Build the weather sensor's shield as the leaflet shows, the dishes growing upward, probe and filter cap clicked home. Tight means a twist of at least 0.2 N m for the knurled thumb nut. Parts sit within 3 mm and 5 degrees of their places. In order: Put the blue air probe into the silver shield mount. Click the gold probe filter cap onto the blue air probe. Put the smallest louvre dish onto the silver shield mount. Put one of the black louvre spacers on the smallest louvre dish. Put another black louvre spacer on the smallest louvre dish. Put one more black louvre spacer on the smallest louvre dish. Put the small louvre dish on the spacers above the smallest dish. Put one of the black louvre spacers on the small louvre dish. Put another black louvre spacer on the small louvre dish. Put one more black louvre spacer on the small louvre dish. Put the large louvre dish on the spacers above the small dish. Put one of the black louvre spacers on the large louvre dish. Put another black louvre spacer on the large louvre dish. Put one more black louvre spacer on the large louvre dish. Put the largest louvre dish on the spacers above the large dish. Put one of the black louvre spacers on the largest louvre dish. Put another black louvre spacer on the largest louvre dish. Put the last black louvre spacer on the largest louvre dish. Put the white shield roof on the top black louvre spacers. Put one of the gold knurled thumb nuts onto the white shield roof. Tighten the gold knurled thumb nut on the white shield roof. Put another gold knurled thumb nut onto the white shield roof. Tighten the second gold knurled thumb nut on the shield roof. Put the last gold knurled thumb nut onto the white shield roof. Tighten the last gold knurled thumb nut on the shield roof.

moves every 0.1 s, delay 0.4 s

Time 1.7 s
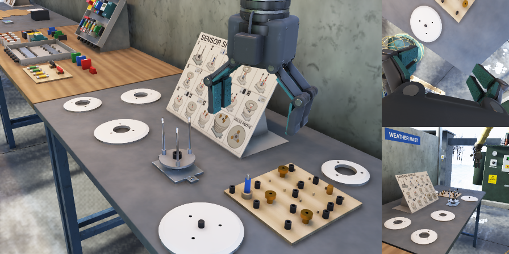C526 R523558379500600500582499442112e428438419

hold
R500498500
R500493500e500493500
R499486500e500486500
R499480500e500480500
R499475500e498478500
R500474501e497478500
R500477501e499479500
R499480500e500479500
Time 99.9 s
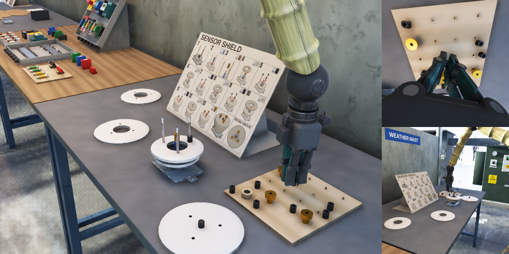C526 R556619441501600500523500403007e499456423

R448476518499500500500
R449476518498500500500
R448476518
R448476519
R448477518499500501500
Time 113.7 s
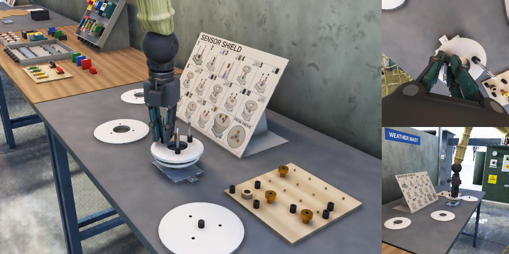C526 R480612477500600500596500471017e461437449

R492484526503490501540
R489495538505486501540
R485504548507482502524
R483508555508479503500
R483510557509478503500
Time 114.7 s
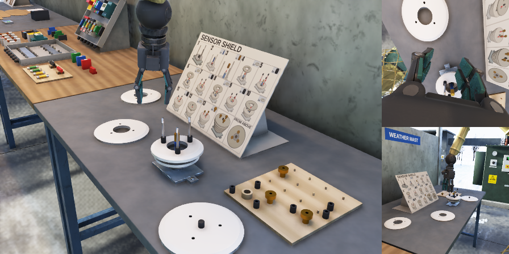C526 R470598508493599513599505513061e466436445

R483512557510478503500
R482512558510478503500
R482512558509478503500
R482512558509478502500
R482512557510478502500
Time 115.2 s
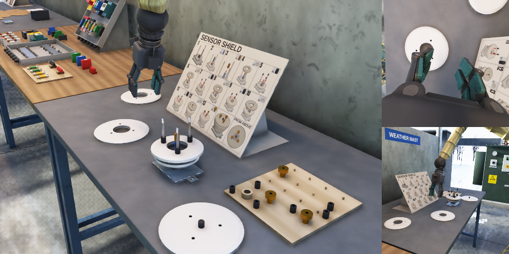C526 R460604540481596522585505553062e477458452

R482512557509479503500
R483513556509479503500
R485516549508481502500
R487519538507486502500
R491519526505491502500
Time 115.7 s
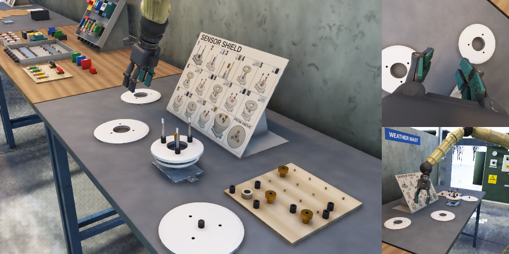C526 R450610570466591525556498583062e481488462

R495517514503495501500
R498512506502498500500
R500507502
R500503500501500500500
hold
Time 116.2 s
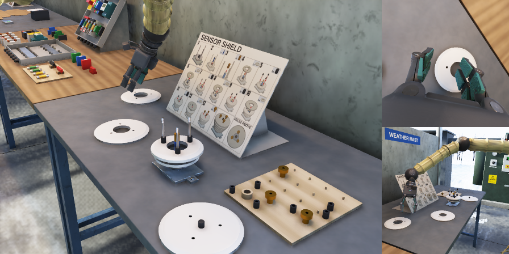C526 R443619591456587523531491595062e473513472

hold
hold
R499504500
R499509500
R499515500
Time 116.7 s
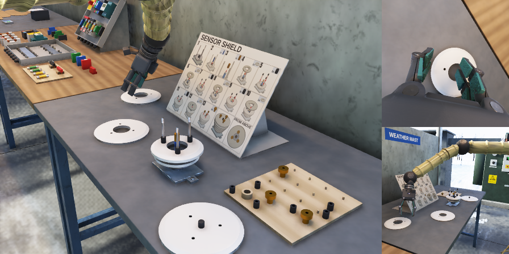C526 R443622592455586524530490595062e472515472

R499517501
R498516500
R499513500
R500507500
R500504500
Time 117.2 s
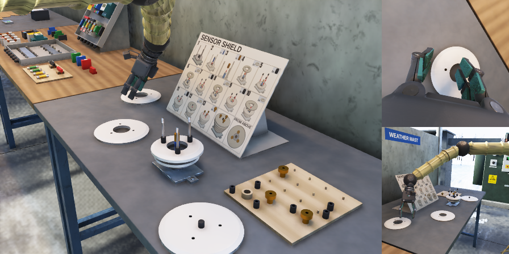C526 R443627592455586524530490595061e471519473

hold
hold
R499500500500500500476
hold
R500500500
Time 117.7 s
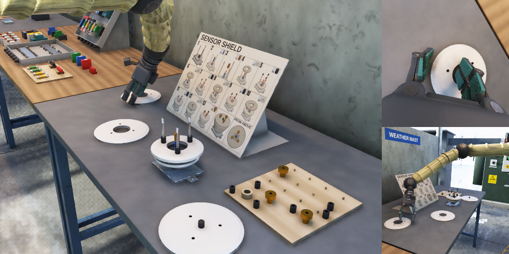C526 R442631592455586524530490595061e470522474

hold
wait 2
R500496500
R500490500
R500479499
R500470496
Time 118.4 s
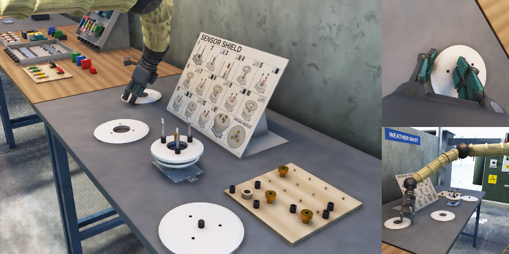C526 R442631592455586524530490595047e470522474

R504460491500499500500
R507456484500497500500
R512456475500496500500
R515460466499496500500
R518464459499495500500
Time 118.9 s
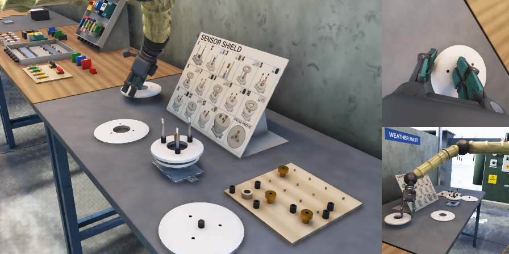C526 R443619590455586524530489595047e474511471

R520468455499494501500
R522474451499494501500
R523478449499493500500
R523481448500493500500
R523483447500493501500
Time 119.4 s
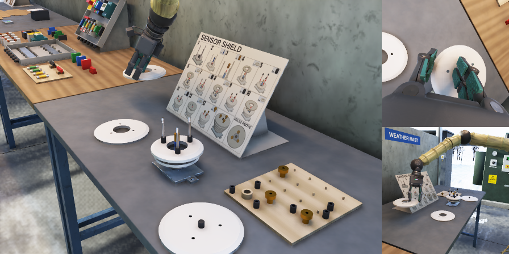C526 R452599572454586520522489597047e489490455

R523485446499493501500
R524486446499493500500
R524487447499493500500
R524486446499493500500
R524487446499493500500e519495449
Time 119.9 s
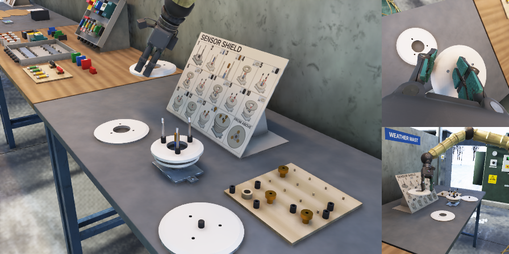C526 R464589544452586515511489599047e504479431

R523487447499493500500
R523490449499494500500
R521493454499494500500
R515500465499495500500
R510505477
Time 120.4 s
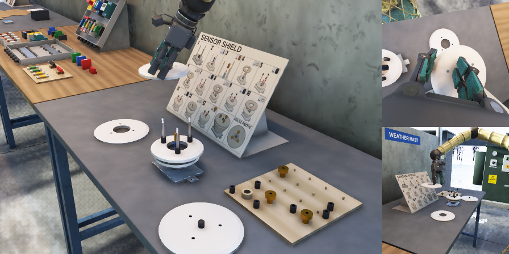C526 R478581516450586509499489599047e515474405

R505507489500498500500
R502505495
hold
hold
hold
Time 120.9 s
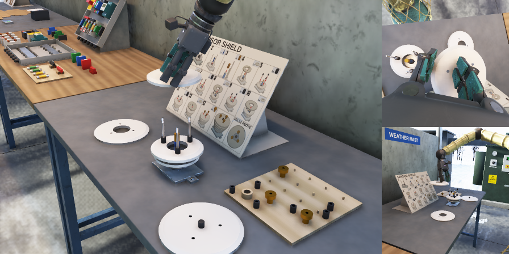C526 R485582500450586505492490599047e518475390

hold
hold
R500501495
R500502488
R500505478
R501507470
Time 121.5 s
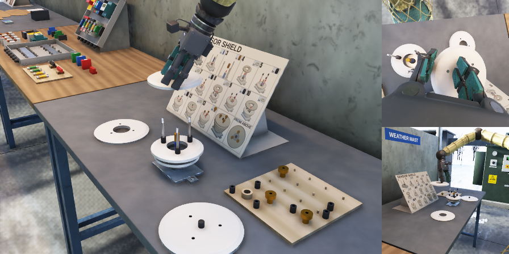C526 R486582499450586505492490599047e519475390

R502509463500499500500
R503510460
R502511459
R502510459499499500500e504513460
R501510462e503514462
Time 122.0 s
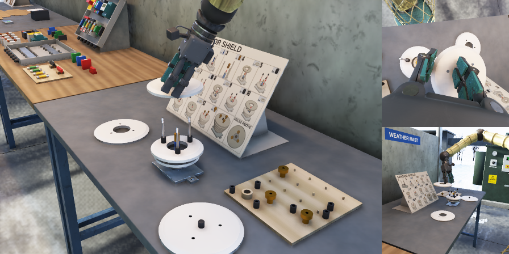C526 R487585486450586505492489599047e521477378

R501510465e501511467
R501509473
R501509481
R500509490500499500500
R500510495
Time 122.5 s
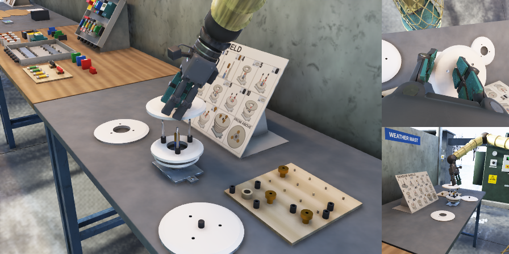C526 R488591465450586504491490599047e522483357

R500509498
R499508500
R499508501
R499508500
R499507500
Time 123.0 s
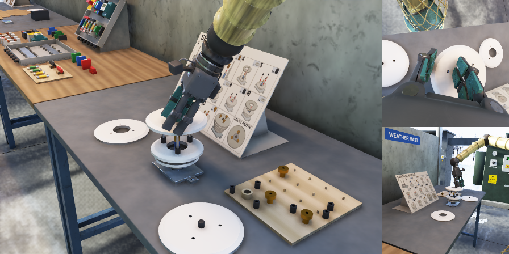C526 R489597459450586504490490599047e523485353

R499506500
R500504500
R500502500
hold
R499500500
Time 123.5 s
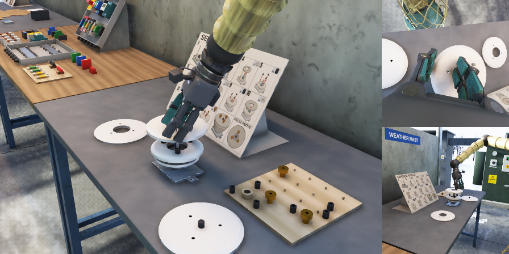C526 R489601459450586504490490599047e523486355

hold
hold
R499506500499500501500
R500513500
R500517501499500501500
R500517501
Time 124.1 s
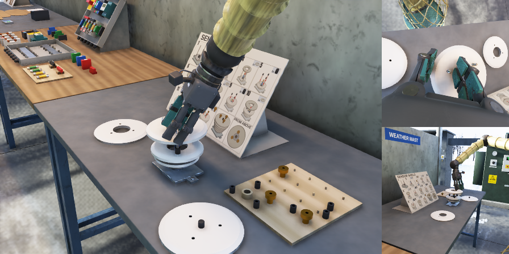C526 R489602459450586504490490599047e523487355

R499513500
R499508499
R500504500
R500502500
hold
